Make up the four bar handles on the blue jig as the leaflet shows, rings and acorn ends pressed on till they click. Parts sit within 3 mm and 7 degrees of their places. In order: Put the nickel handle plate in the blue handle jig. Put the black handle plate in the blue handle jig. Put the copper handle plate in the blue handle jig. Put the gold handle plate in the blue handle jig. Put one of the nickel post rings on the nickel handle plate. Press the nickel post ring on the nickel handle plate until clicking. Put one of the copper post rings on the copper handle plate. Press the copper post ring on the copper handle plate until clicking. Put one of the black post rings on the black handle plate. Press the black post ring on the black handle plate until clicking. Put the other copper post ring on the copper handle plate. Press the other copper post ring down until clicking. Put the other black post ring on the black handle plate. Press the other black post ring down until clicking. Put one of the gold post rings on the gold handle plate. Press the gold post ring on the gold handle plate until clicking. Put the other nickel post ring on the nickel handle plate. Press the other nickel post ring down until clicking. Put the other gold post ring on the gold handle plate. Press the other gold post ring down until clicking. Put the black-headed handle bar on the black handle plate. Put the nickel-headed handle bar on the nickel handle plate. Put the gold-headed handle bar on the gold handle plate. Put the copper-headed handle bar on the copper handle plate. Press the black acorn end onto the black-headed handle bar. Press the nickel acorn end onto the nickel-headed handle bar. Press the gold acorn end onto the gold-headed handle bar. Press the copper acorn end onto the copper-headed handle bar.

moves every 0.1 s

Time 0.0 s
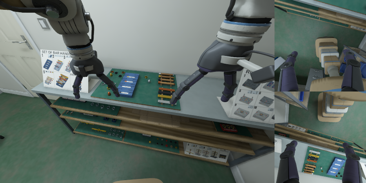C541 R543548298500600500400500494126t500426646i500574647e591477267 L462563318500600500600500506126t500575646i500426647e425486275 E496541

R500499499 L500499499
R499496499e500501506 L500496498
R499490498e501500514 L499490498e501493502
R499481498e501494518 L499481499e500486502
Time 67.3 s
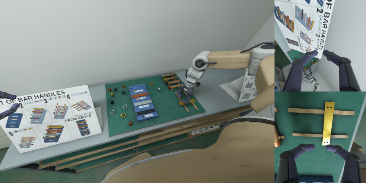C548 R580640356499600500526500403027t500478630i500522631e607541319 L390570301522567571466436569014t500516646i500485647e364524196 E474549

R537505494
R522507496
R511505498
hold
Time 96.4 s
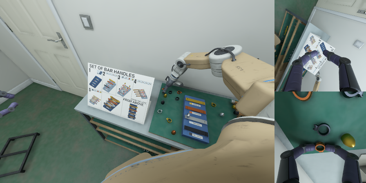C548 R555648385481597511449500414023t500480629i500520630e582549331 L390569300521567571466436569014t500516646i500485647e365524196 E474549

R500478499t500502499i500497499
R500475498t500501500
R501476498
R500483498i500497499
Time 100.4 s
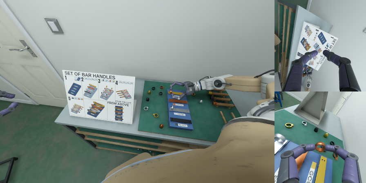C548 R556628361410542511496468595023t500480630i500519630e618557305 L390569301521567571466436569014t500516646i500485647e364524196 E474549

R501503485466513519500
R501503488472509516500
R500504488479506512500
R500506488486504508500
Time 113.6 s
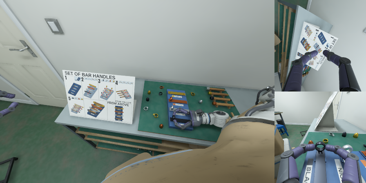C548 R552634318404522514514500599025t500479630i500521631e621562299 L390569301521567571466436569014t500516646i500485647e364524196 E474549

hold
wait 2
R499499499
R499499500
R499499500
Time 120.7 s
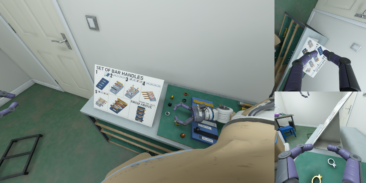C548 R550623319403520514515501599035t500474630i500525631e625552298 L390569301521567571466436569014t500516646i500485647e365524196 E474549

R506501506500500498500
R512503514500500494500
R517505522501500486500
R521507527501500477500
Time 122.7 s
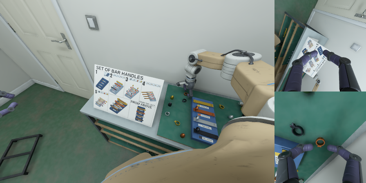C548 R594644373522598502493500600035t500474630i500525631e593552327 L390569300521567571466436569014t500516646i500485647e365524196 E474549

hold
hold
R500499498
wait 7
R499498498
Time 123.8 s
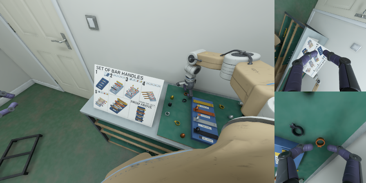C548 R594644373523597502493500600035t500474630i500525631e592552327 L390569301521567571466436569014t500516646i500485647e365524196 E474549

hold
hold
hold
R499503499500496500500
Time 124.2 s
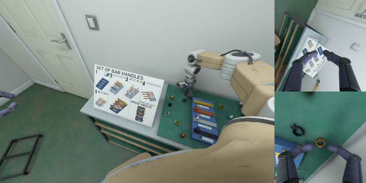C548 R594644373523597502493500600035t500474630i500525631e592552327 L390569301521567571466436569014t500516646i500485647e365524196 E474549

R498507498500493501500
R499509498
R500508499500498500500t500507500i500495500
R500506499
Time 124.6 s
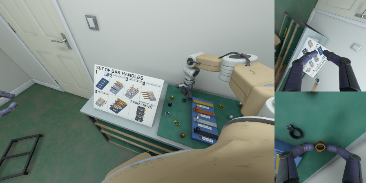C548 R594648373522597503486500599029t500478630i500523631e592554327 L390569301521567571466436569014t500516646i500485647e365524196 E474549

R500503499i500495500
R500501498t500499500i500495500
Rt500498499i500497499
Rt500501498i500494497
Rt500503498i500492497
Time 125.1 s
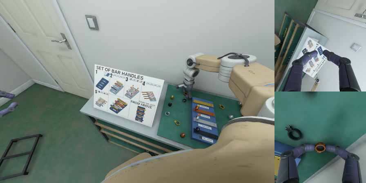C548 R594649373522597503486500599025t500479629i500520630e592554327 L390569301521567571466436569014t500516646i500485647e365524196 E474549

hold
Rt500504499
hold
R500496498i500493498
R500491499t500504499
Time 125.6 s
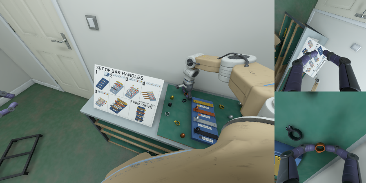C548 R594649373522597503486500599023t500479629i500519630e592554327 L390569301521567571466436569014t500516646i500485647e365524196 E474549

R499482500i500494498
R495475500t500502499i500497499
R483472504t500502500i500498500
R470473509i500497499e477487512
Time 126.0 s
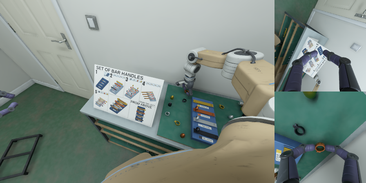C548 R592641374522597503486500599024t500479629i500520630e592550327 L390569301521567571466436569014t500516646i500485647e365524196 E474549

R461476512t500503499i500495498e464485517
R459479513t500502499i500496499e458484516
R462482512e458486513
R470485510i500497499e463488508
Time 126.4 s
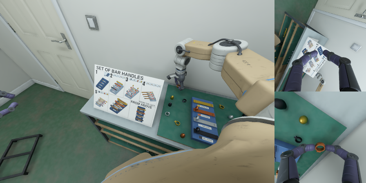C548 R575632380522597503486500599024t500479630i500520631e579544333 L390569301521567571466436569014t500516646i500485647e365524196 E474549

R483490505
R494495501
hold
hold
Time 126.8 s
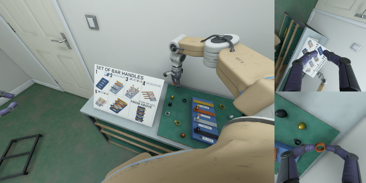C548 R570629382522597503486500599024t500479630i500520631e573541334 L390568300521567571466436569014t500516646i500485647e365523196 E474549

R501499498
hold
R501499498
R502499498
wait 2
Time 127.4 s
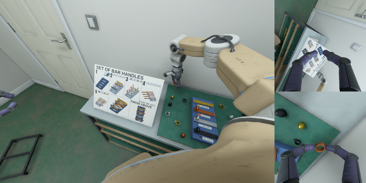C548 R570629382522597503486500599024t500479630i500520631e573542334 L390568300521567571466436569014t500516646i500485647e365523196 E474549

hold
B498498498
B491490490
B482480480
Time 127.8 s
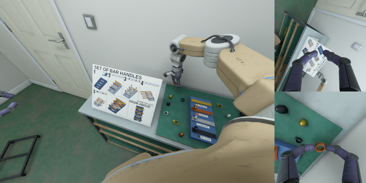C549 R571629381523597503486500599024t500479630i500520631e573542335 L391569300522567571466437570014t500516646i500485647e366523195 E474549

B474471471
B467464463
B463460460
B463460460
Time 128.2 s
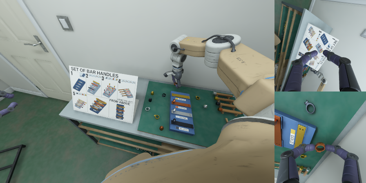C549 R571630381522597503486500599024t500479630i500520631e569541335 L391568300521567571467436569014t500516646i500485647e362523194 E474549

B467464464
B474472471
B483481481
B493491491
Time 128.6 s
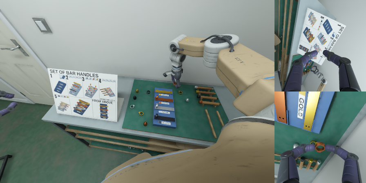C548 R569630382522598503486500599024t500479630i500520631e570542335 L389568301521567571467436569014t500516646i500485647e363524196 E474549

hold
hold
hold
Ri500496498
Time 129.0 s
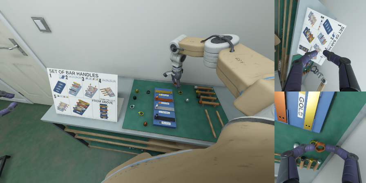C548 R571629382522597503486500599024t500479630i500520631e573542334 L390569300522567571466436569014t500516646i500485647e365523196 E474549

hold
hold
hold
R497499492501500502500
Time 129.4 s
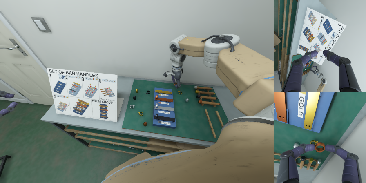C548 R570629381522597503486500599024t500479630i500520630e573542334 L390569300521567571466436569014t500516646i500485647e365523196 E474549

R495499485501500506500
R496498483503501515500i500496498
R497499483504502523500i500495497
R497500481505503533500t500503499i500494497e570503468
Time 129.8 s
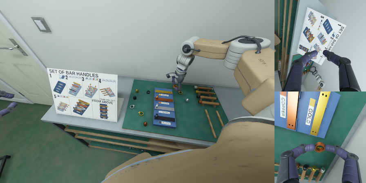C548 R567630375499600507489492599024t500479630i500519630e591541329 L390568300522567571466436569014t500516646i500485647e365523196 E474549

R495500478505503540500t500504499i500494497e571505456
R494499476505502545500i500493497
R494499477505502546500t500505498
R495499478505502544500
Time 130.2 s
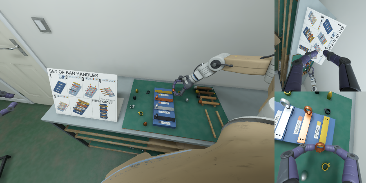C548 R563630366443581515501483599023t500479630i500519630e616544311 L390568301522567571466436569014t500516646i500485647e364523196 E474549

R495499480505501541500i500492497
R495500482504501538500t500505498
R496501483503500534500
R495502482503499531500
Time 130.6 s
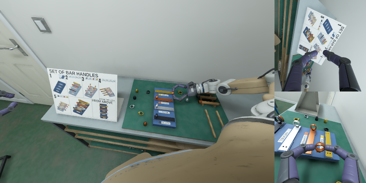C548 R560630360412543518511482598023t500479630i500519630e619552305 L390568301522567571466436569014t500516646i500485647e364523196 E474549

R494502482502499525500
R495505482501500519500
R496508485501500511500
R497509487
